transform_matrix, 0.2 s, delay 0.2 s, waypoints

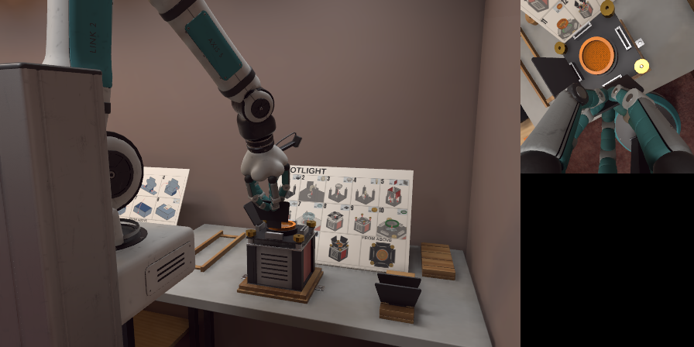R 468 -134 1037, 42 0 -91, -91 -3 -42, 9, tips 0 -9 145, 10 -2 149, 8 13 147, -7 12 147, -11 -3 147. Base. Camera -399 -443 1262, 92 36 -17, 36 -93 -1
matrix: 0.023 -0.907 0.420 0.468 -1.000 -0.026 -0.001 -0.134 0.012 -0.420 -0.908 1.037; gripper: 0.009; thumb: 0.000 -0.009 0.145; index: 0.010 -0.002 0.149; middle: 0.008 0.013 0.147; ring: -0.007 0.012 0.147; little: -0.011 -0.003 0.147
base: 0.000 0.000 0.000

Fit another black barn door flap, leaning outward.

matrix: 0.023 -0.910 0.414 0.469 -1.000 -0.026 -0.002 -0.134 0.012 -0.414 -0.910 1.030; gripper: 0.000; thumb: 0.000 -0.007 0.144; index: 0.007 0.004 0.146; middle: 0.005 0.007 0.144; ring: -0.004 0.006 0.144; little: -0.009 0.001 0.145
base: 0.000 0.001 0.000
